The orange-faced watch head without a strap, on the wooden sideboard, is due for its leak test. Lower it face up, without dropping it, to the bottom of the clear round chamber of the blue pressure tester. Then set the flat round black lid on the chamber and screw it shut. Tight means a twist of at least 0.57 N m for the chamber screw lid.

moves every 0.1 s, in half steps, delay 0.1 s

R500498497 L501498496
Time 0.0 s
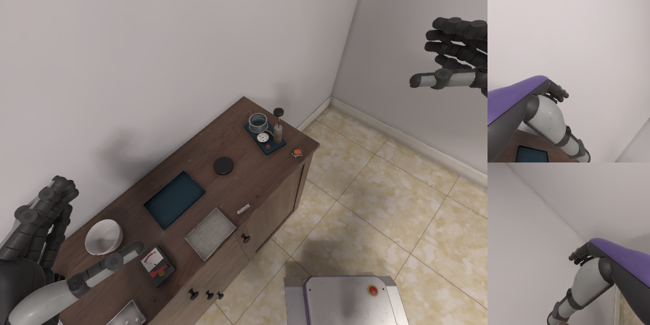C559 R597589368416511553553498585168t526482716i537682718m507683719r478684713l451681680e738647280 L416599283557507582578527443168t526518716i537318718m507317719r478316713l451319680e464679130

L500500497t512493502i501494498m500498500
Lt564454501i503474488m500484498r499493498l500499499
Lt601402477i507449470m500460492r498479493l495492495
Lt588358441i508442458m500440479r494449474l489483488
Lt518350418i506459467m501436465r493449471l482468473
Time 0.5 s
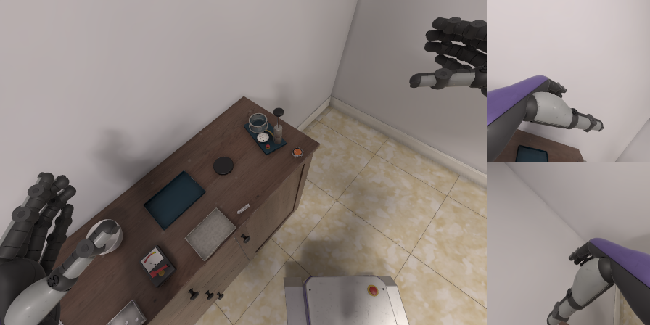C559 R596589368416511553553498585168t526482716i537682718m507683719r478684713l451681680e737647280 L416599283557507582578526443127t629427695i543271693m507276711r476292704l447315677e464679130

Lt469392435i503481481m501464476r494458469l484471473
Lt467449469i502491490m501482484r497484486
Lt484487494i499497496l495490488
Lt497515512i489536527m498540526r500521517l497496495
Lt488539521i483596546m498624531r504594534l503538524
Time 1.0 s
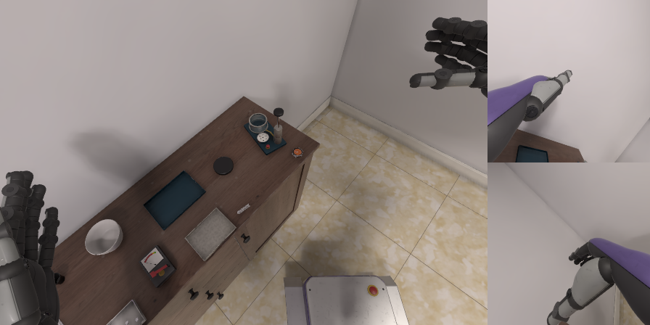C559 R596589368416511553553498585168t526482716i537682718m507683719r478684713l451681680e737647280 L416599283557507582578527443044t602325637i542266688m507244690r470256680l431289654e464679130

Lt469563518i487638534m502675474r510660492l518610519
Lt448576499i495607510m505636421r512645432l528639468
Lt452561488m505562424r509577413l523598426
Lt467539489m502511466r504520449l515535439
Lt485515493i500504499r500503486l505503477
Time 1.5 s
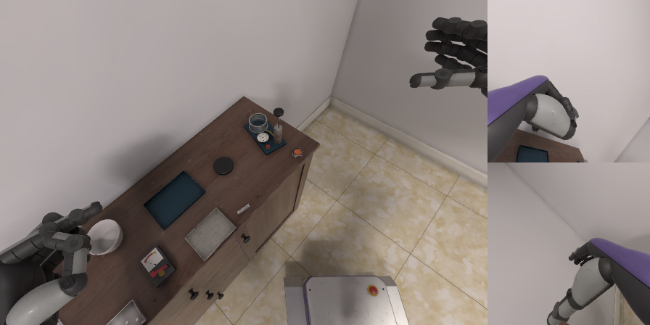C559 R596589368416511553553498585168t526482716i537682718m507683719r478684713l451681680e737647280 L416599283557507582578527443000t543417644i529406721m511424638r482428625l460433613e464679129

Lt494502499i501510497m500499493r500502491l501500492
Lt499488507m500499494
hold
Lt501488507
Lt497508516
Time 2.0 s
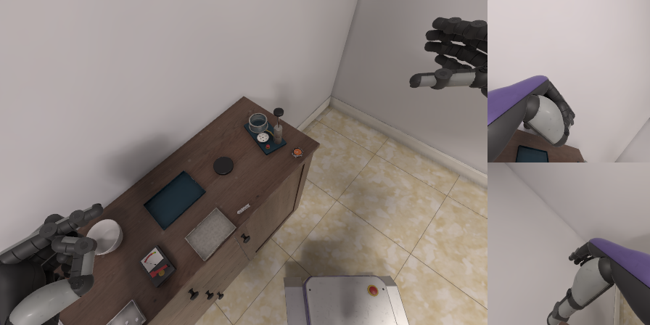C559 R596589368416511553553498585168t526482716i537682718m507683719r478684713l451681680e737647280 L416599283557507582578527443000t538413650i529408720m511423631r482430616l461433605e464679130

Lt496516518
Lt496517518
Lt497513516
Lt497509514
Lt497509513
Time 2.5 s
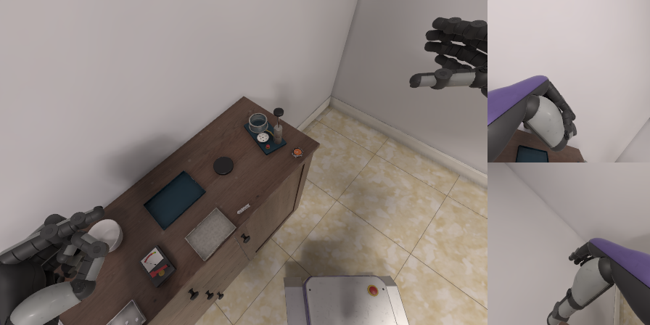C559 R596589368416511553553498585168t526482716i537682718m507683719r478684713l451681680e737647280 L416599283557507582578527443000t533433675i530415718m511423631r482430616l461433605e464679130

Lt497510512
Lt497512512
Lt498513511
Lt497517510
Lt497519509
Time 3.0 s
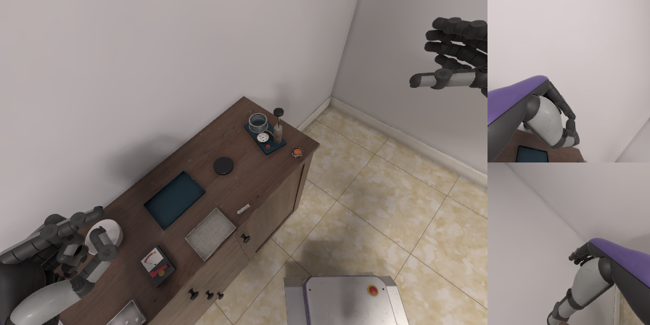C559 R596589368416511553553498585168t526482716i537682718m507683719r478684713l451681680e737647280 L416599283557507582578527443007t528452694i530416718m511423631r482430616l461433605e464679130

L499498494t497514505
L499498492t498508503
Lt499503502
Lt500502502
Lt500503503
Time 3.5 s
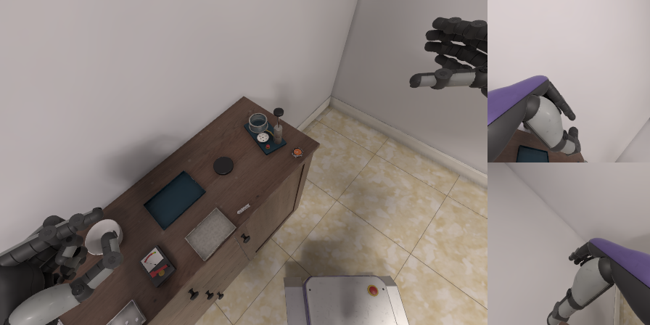C559 R596589368416511553553498585168t526482716i537682718m507683719r478684713l451681680e737647280 L416599282557507582578527443021t525467701i530416718m511423631r482430616l461433605e464679129

Lt499505505
L503500500502502501500t499505505
L517502510501506506500t499505505
L534506521499510512500t499505505
L551508531500516517500t499505505
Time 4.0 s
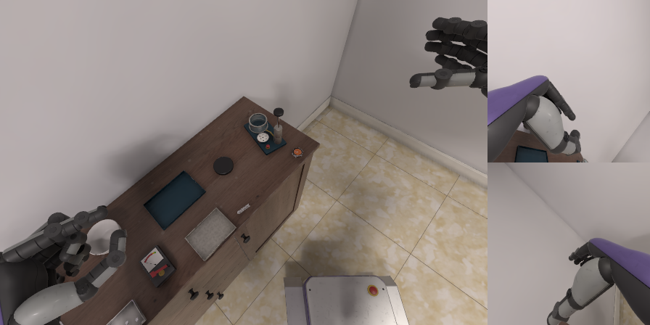C559 R596589368416511553553498585168t526482716i537682718m507683719r478684713l451681680e737647280 L420600285560509579574530440029t524474709i530416718m511423631r482430616l461433605e462680132

L561510538502520521500t499506504
R500498497 L570512547501522523500t498508504
L579512551500524527500t498508504
L584512552499524529500t498507503
L584512552500524527500t499508503
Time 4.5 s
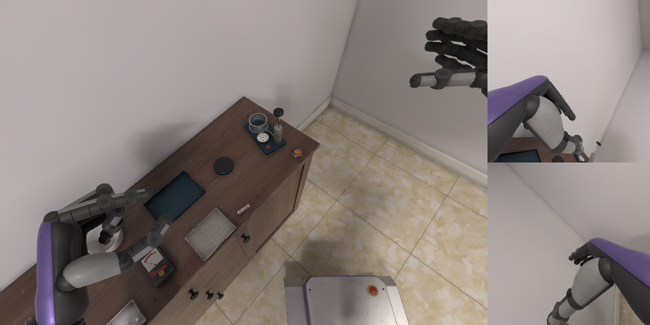C559 R597589368416511553553498585168t526482716i537682718m507683719r478684713l451681680e737647280 L440604297572523565551545427040t521486716i530416718m511423631r482430616l461433605e451682143

L582514550500524527500t499506502
L584514552500524527500
L584512552499522529500
L584510552501522530500
L584512552502522528500
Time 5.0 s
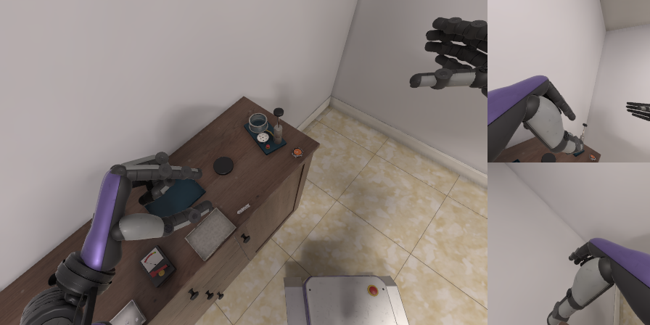C559 R597589368416511553553498584168t526482716i537682718m507683719r478684713l451681680e737647280 L463609311578542547519555419046t520492718i530416718m511423631r482430616l461433605e430678158

L585512553502520528500
L585512553502520528500
L586510551503520527500
L586510551503520527500
L585510550503518527500
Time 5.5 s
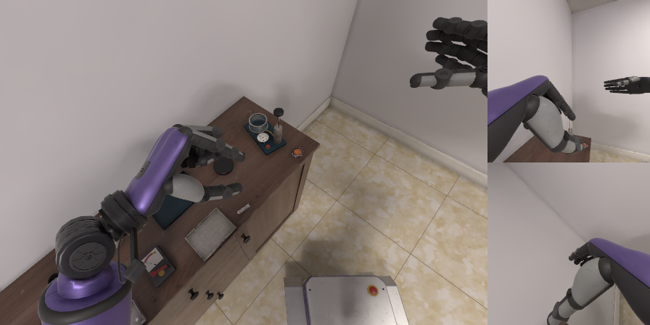C559 R596589368416511553554498584168t526482716i537682718m507683719r478684713l451681680e737647280 L487615324574562528484556419046t520492718i530416718m511423631r482430616l461433605e407665183

L574508545504514522500
L566506539506512519500
L557506533506510516500
L549504527506508512500e471450575
L543502526506506509500e475450563
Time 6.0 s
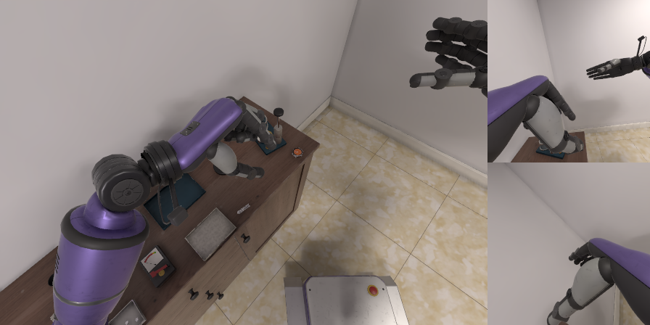C559 R597589368416511554554498584168t526482716i537682718m507683719r478684713l451681680e737647280 L504619334564575516459551424046t520492718i530416718m511423631r482430616l461433605e391645208

L538502522506504509500e485460563
L538502522506506509500e503484573
L540504523506506509500e527518583
L542504524506508509500e547542592
L543502523506508509500e561552597
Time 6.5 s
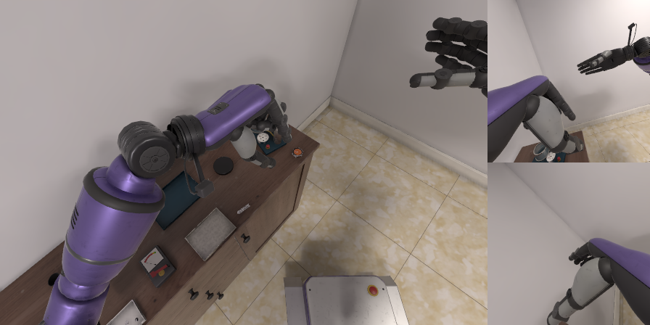C559 R596589368416511553554498584168t526482716i537682718m507683719r478684713l451681680e737647280 L514621341556582511446546430046t520492718i530416718m511423631r482430616l461433605e392640227

L544504524505508511500e569554600
L552508530505512513500e589556614
L561514535505516518500e590538622
L564520541503520520500e577506623
L562528544504522522500e566484615
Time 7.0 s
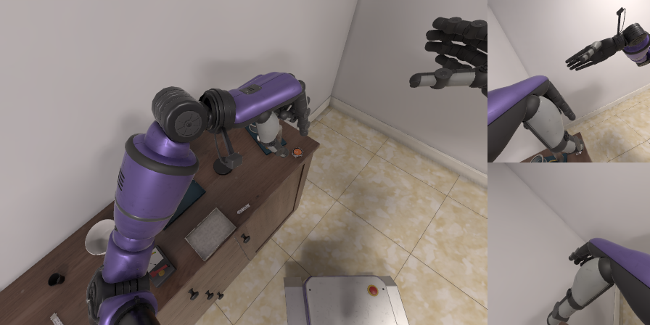C559 R597589368416511554554498584168t526482716i537682718m507683719r478684713l451681680e737647280 L528626349544590504429537440046t520492718i530416718m511423631r482430616l461433605e410647256

L554536545504522525500e565480605
L547544545506522526500
L537552541507522525500
L527562538507522525500
L515568538505520523500
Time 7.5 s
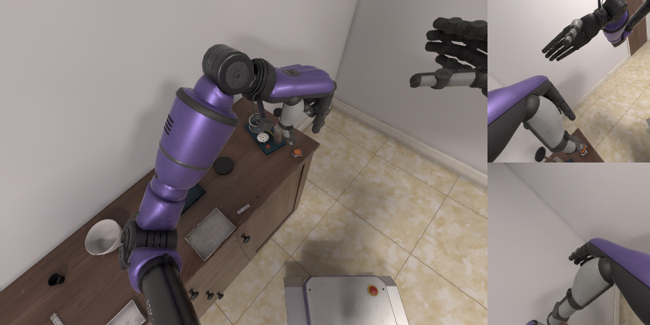C559 R597589368416511553554498584168t526482716i537682718m507683719r478684713l451681680e737647280 L538640361520598497410517460046t520492718i530416718m511423631r482430616l461433605e425640279

L507572535505520523500
L499570529505518521500
L493568524506516519500
L489562519506512516500
L487552515505510513500
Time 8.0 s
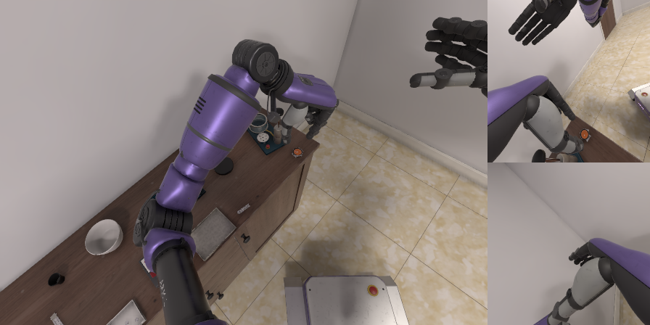C559 R596589368416511553554498584168t526482716i537682718m507683719r478684713l451681680e737647280 L536659369500600497403499477046t520492718i530416718m511423631r482430616l461433605e433638287

L486542512505508511500
L490532507503508507500
L495522504501504506500
L499510502502502504500
hold
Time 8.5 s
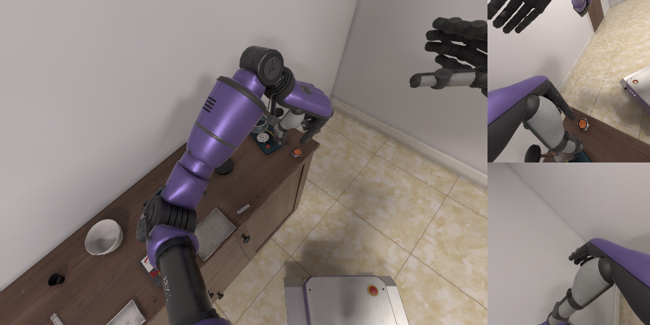C559 R596589368416511553553498585168t526482716i537682718m507683719r478684713l451681680e737647280 L534668371493600498402493483046t520492718i530416718m511423631r482430616l461433605e435638288

hold
hold
hold
hold
L501496498
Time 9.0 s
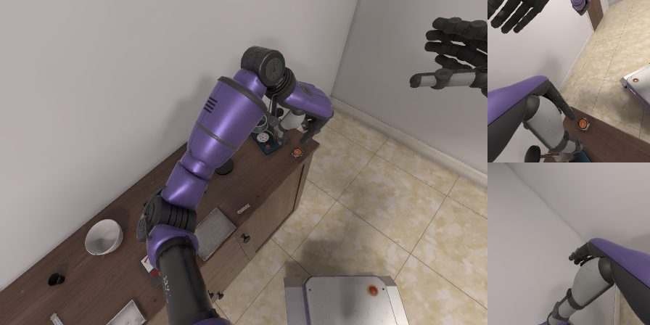C559 R596589368416511553553498585168t526482716i537682718m507683719r478684713l451681680e738647280 L534667371493600499402493483046t520492718i530416718m511423631r482430616l461433605e434638288

hold
hold
hold
Lt505470500
Lt505469500
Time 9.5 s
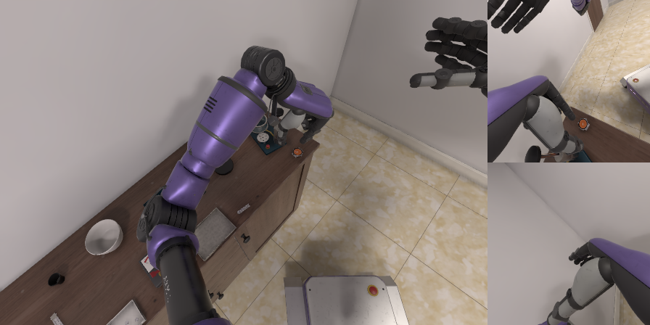C559 R596589368416511553553498585168t526482716i537682718m507683719r478684713l451681680e737647280 L534667371493600499402493483041t521487718i530416718m511423631r482430616l461433605e434638288

Lt504470500
Lt502486500
Lt501493500
hold
hold
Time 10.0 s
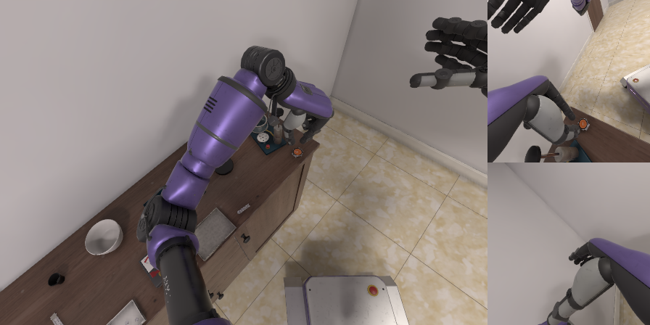C559 R596589368416511553553498585168t526482716i537682718m507683719r478684713l451681680e737647280 L534667371493600499402493483010t526456718i530416718m511423631r482430616l461433605e434638288

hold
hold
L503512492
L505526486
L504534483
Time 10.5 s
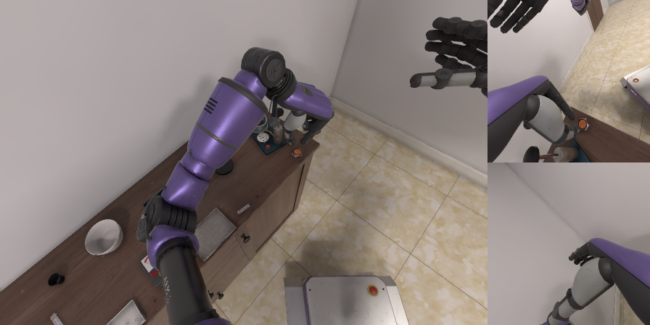C559 R596589368416511553553498585168t526482716i537682718m507683719r478684713l451681680e738647280 L534670370493600499402493483010t526455718i530416718m511423631r482430616l461433605e434639287

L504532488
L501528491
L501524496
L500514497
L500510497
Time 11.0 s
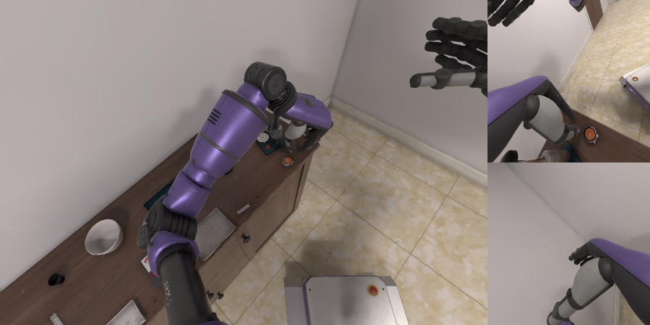C559 R596589368416511553553498585168t526482716i537682718m507683719r478684713l451681680e738647280 L535677369493600499402493483010t526455718i530416718m511423631r482430616l461433605e434643284

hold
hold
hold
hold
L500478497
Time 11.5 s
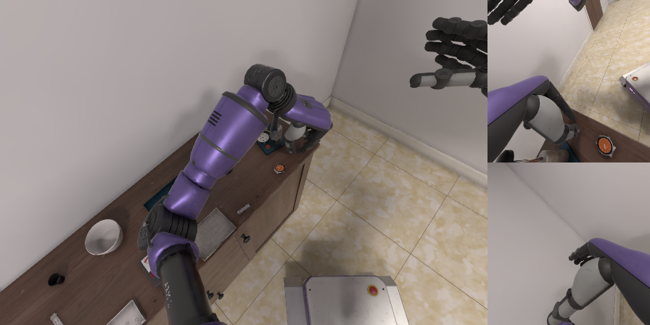C559 R596589368416511553553498585168t526482716i537682718m507683719r478684713l451681680e737647280 L535678369493600499402493483010t526455718i530416718m511423631r482430616l461433605e434643284

L496458495500502500500
L484452484500512500500
L470466469500522500500
L459484461500528500500
L454496461498530499500
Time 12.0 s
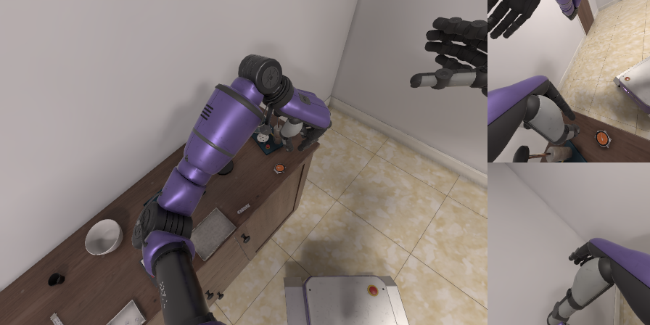C559 R596589368416511553553498585168t526482716i537682718m507683719r478684713l451681680e738647280 L529670364493600502400493497010t526455718i530416718m511423631r482430616l461433605e430639284

L459500461497528500500
L463500466496526502500
L469498471496522502500
L473498476494518501500
L478500479496514502500
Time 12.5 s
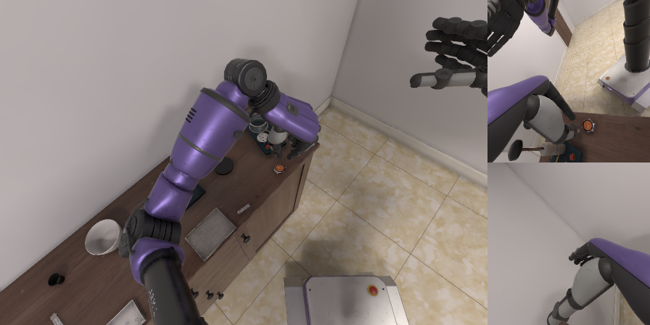C559 R596589368416511553553498585168t526482716i537682718m507683719r478684713l451681680e738647280 L520670356494600503402494519010t526455718i530416718m511423631r482430616l461433605e424638280

L484500484496510502500
L493500490496506502500
L498498496
hold
hold
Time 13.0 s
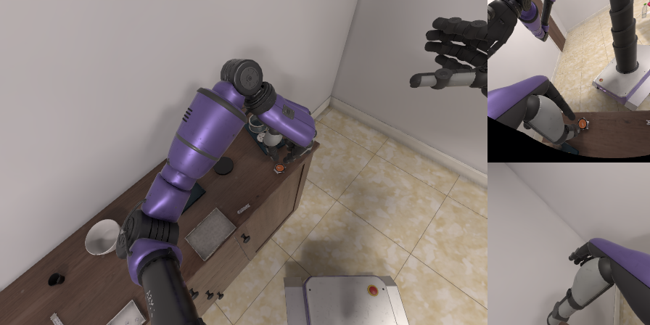C559 R596589368416511553553498585168t526482716i537682718m507683719r478684713l451681680e737647280 L518670354494600502403493524010t526455718i530416718m511423631r482430616l461433605e424638280

L498508489
L494518481
L494524481
L496524485
L499522492500500500500
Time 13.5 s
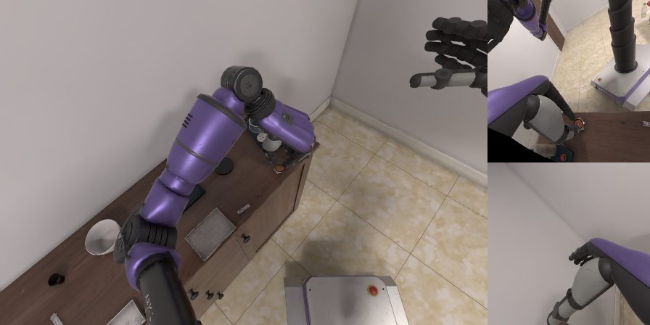C559 R596589368416511553553498585168t526482716i537682718m507683719r478684713l451681680e737647280 L517675351493600502403493524010t526455718i530416718m511423631r482430616l461433605e422640276

L499518494
L500512497
L500508497
hold
hold
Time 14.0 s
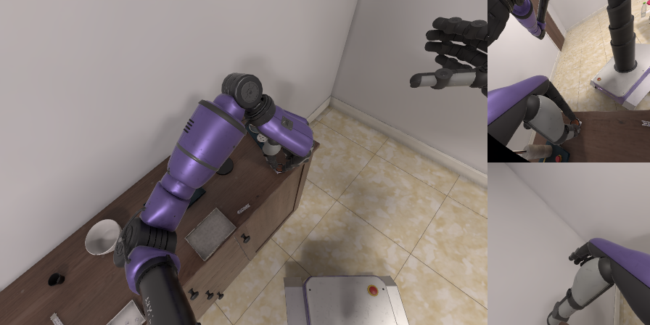C559 R597589368416511553553498585168t526482716i537682718m507683719r478684713l451681680e737647280 L517678350493600502403493524009t526455718i530416718m511423631r482430616l461433605e421641275

L498502499
hold
hold
L500500497t500502500
L501498498
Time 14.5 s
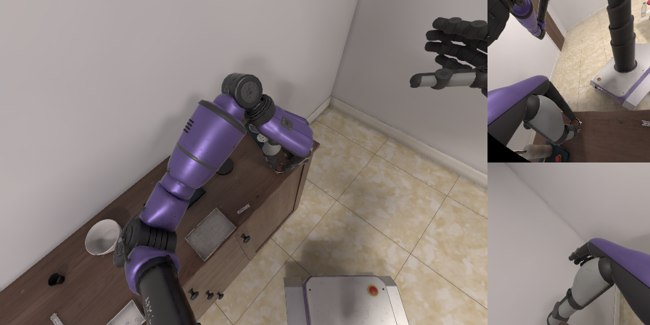C559 R596589368416511553553498585168t526482716i537682718m507683719r478684713l451681680e737647280 L517678350493600502403493524010t526455718i530417718m511423631r482430616l461433605e421641275

L501496498
hold
hold
hold
Lt499498501
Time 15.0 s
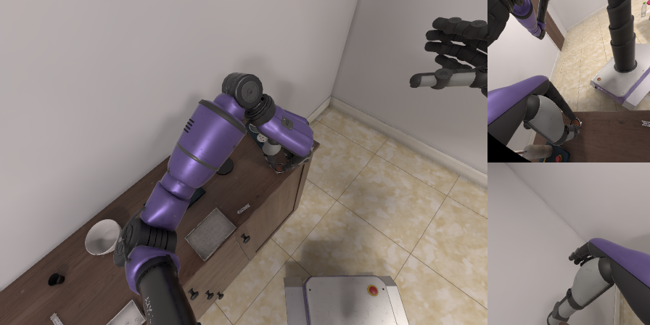C559 R596589368416511553553498585168t526482716i537682718m507683719r478684713l451681680e737647280 L517678350493600502403493524011t526457718i530416718m511423631r482430616l461433605e422641275

hold
hold
Lt499498501
Lt500498501
Lt500497501
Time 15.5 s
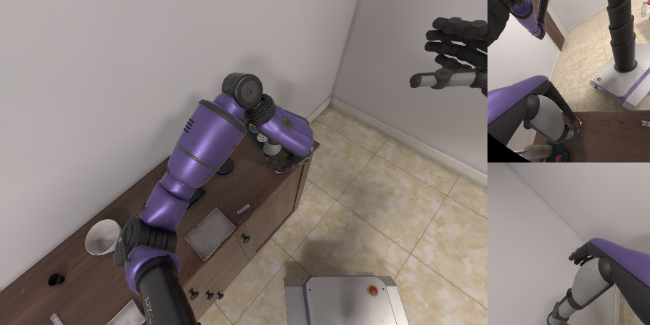C559 R596589368416511553553498585168t526482716i537682718m507683719r478684713l451681680e737647280 L517678350493600502403493524009t525454719i530416718m511423631r482430616l461433605e422641275

Lt500496501
Lt499495500
Lt499493499
Lt499490498
Lt500490498
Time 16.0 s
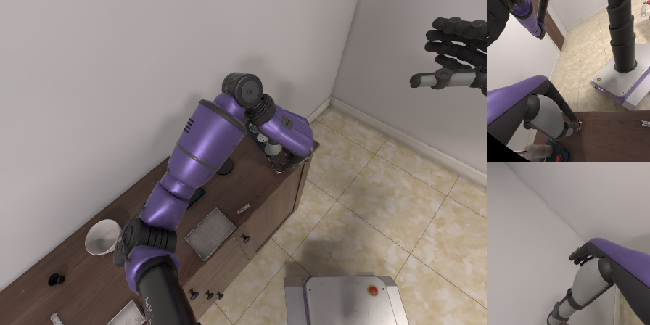C559 R596589368416511553553498585168t526482716i537682718m507683719r478684713l451681680e737647280 L517677350493600502403493524001t524447719i530416718m511423631r482430616l461433605e422641275

Lt500491498
Lt502495499
hold
Lt501497500
L498500499t501499501
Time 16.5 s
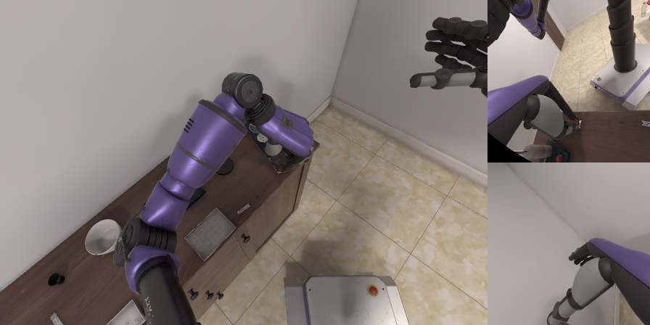C559 R596589368416511553553498585168t526482716i537682718m507683719r478684713l451681680e737647280 L517677350493600502403493524000t525444719i530414718m511423631r482430616l461433605e422641275

L498502499
Lt501497500
L500504497
hold
Lt502492498
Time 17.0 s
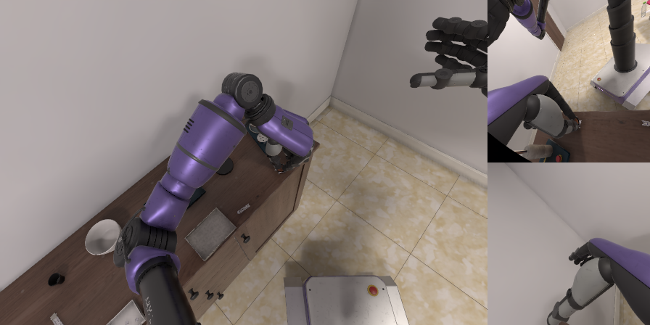C559 R596589368416511553553498585168t526482716i537682718m507683719r478684713l451681680e737647280 L517678350493600502403493524000t525443720i530414718m511423631r482430616l461433605e422641275

L500502497
L500500497
L500496497t501492498
L501494498t501492498i500502499
L501492498t501492498
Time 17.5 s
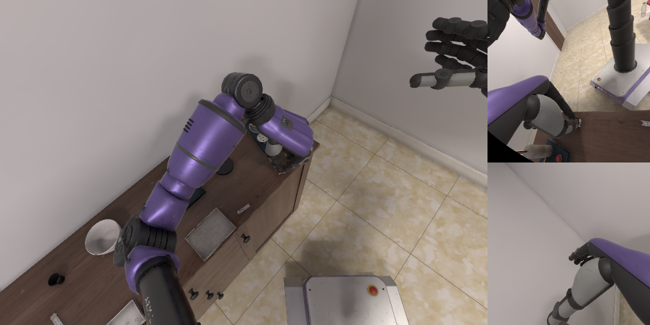C559 R596589368416511553553498585168t526482716i537682718m507683719r478684713l451681680e737647280 L517677350493600502403493524000t526440719i529412719m511423631r482430616l461433605e421641275

L501492498
L500488497
L500486497
Lt500497500
hold
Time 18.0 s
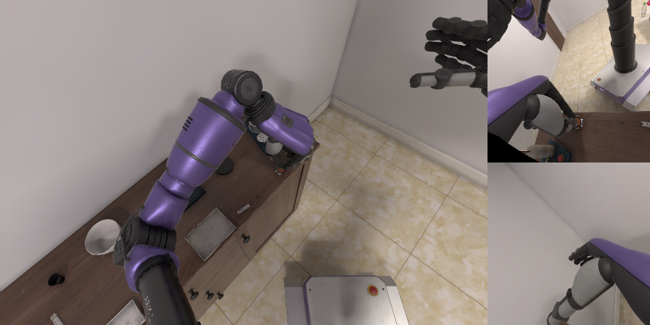C559 R596589368416511553553498585168t526482716i537682718m507683719r478684713l451681680e737647280 L517675350493600502403493524000t526436718i530413719m511423631r482430616l461433605e421640276

hold
hold
L501486498
L501474498
L503470502
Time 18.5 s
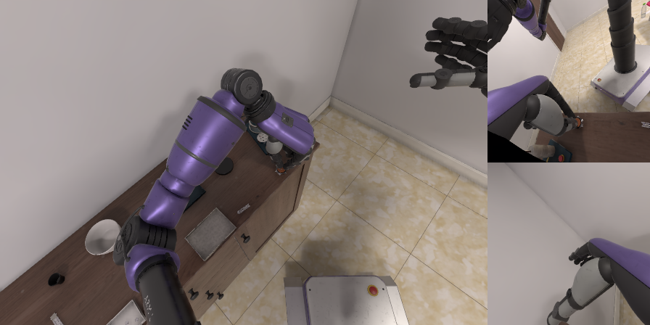C559 R596589368416511553553498585168t526482716i537682718m507683719r478684713l451681680e737647280 L517673350493600502403493524000t526436718i530413719m511423631r482430616l461433605e422639277

L505478503
hold
hold
hold
L500498497
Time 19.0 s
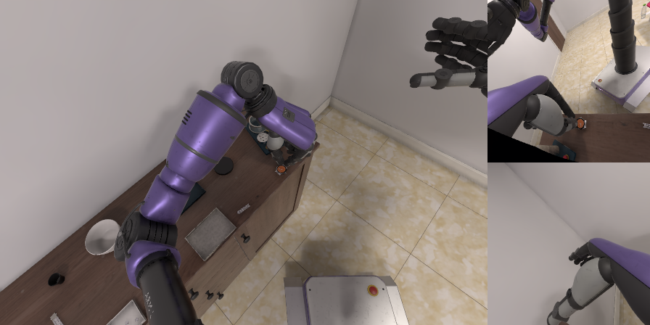C559 R596589368416511553553498585168t526482716i537682718m507683719r478684713l451681680e737647280 L517670351493600502403493524000t526436718i530413719m511423631r482430616l461433605e422638278

Lt503488491i499495502m500501499l499500500
L501498498t508477466
Lt510483436i500498501
Lt508493434i501505499
Lt505499448i501505498
